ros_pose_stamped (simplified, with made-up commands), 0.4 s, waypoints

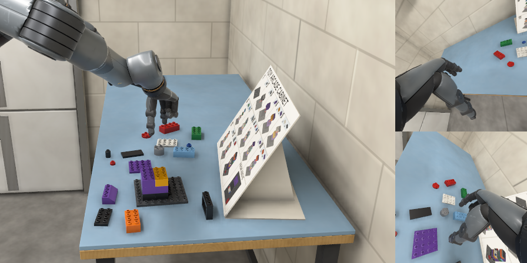R 561 -268 116, -2 0 -100, 90 45 -2, 52, tips 16 0 123, 28 93 125, 6 44 75, -13 40 66. L 528 121 248, 0 0 -100, -100 0 0, 96, tips 17 13 122, 29 -106 123, 6 -107 125, -18 -107 121. Base. Camera -115 -1295 617, 57 72 -39, 79 -61 2
right_pose: {position: {x: 0.5611, y: -0.2679, z: 0.1159}, orientation: {x: -0.527, y: -0.850, z: 0.007, w: 0.008}}
right_gripper: {position: 0.0524}
right_thumb: {thumb_x: 0.0165, thumb_y: -0.0003, thumb_z: 0.1233}
right_index: {index_x: 0.0278, index_y: 0.0933, index_z: 0.1249}
right_middle: {middle_x: 0.0056, middle_y: 0.0439, middle_z: 0.0747}
right_ring: {ring_x: -0.0131, ring_y: 0.0402, ring_z: 0.0662}
left_pose: {position: {x: 0.5282, y: 0.1211, z: 0.2485}, orientation: {x: -0.707, y: 0.707, z: 0.000, w: 0.000}}
left_gripper: {position: 0.0960}
left_thumb: {thumb_x: 0.0169, thumb_y: 0.0126, thumb_z: 0.1220}
left_index: {index_x: 0.0291, index_y: -0.1060, index_z: 0.1235}
left_middle: {middle_x: 0.0056, middle_y: -0.1069, middle_z: 0.1246}
left_ring: {ring_x: -0.0180, ring_y: -0.1070, ring_z: 0.1210}
base: {forward: 0.0000, left: 0.0000, turn_left: 0.000}

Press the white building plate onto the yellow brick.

right_pose: {position: {x: 0.6029, y: -0.2242, z: 0.0953}, orientation: {x: -0.722, y: -0.691, z: 0.000, w: 0.003}}
right_gripper: {position: 0.0525}
right_thumb: {thumb_x: 0.0164, thumb_y: -0.0008, thumb_z: 0.1235}
right_index: {index_x: 0.0278, index_y: 0.0940, index_z: 0.1247}
right_middle: {middle_x: 0.0056, middle_y: 0.0439, middle_z: 0.0748}
right_ring: {ring_x: -0.0134, ring_y: 0.0408, ring_z: 0.0655}
left_pose: {position: {x: 0.5281, y: 0.1212, z: 0.2480}, orientation: {x: -0.707, y: 0.707, z: 0.000, w: 0.000}}
